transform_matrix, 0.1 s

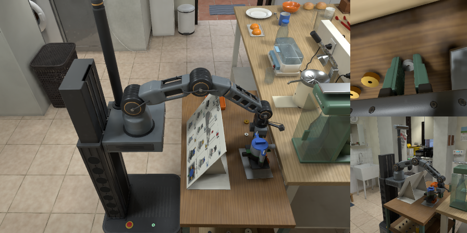R 656 -4 894, 1 0 -100, -6 -100 0, 18. Base. Camera 301 -969 1964, -4 72 -69, 100 2 -4
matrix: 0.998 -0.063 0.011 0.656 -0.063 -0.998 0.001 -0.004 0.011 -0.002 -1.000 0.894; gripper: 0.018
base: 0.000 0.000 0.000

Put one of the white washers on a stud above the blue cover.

matrix: 1.000 -0.028 0.011 0.656 -0.028 -1.000 0.001 -0.004 0.011 -0.002 -1.000 0.901; gripper: 0.000
